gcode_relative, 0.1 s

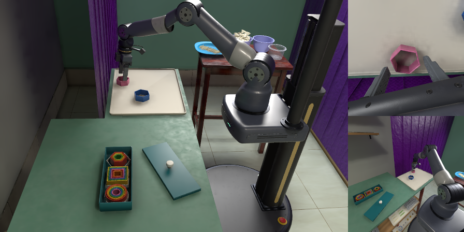R 618 -330 55, 12 3 -99, -25 97 0, 72. Base. Camera 581 1075 754, -14 -82 -56, -99 13 6

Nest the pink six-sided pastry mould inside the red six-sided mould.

G91 G1 X0.1 Y0.0 Z-6.0
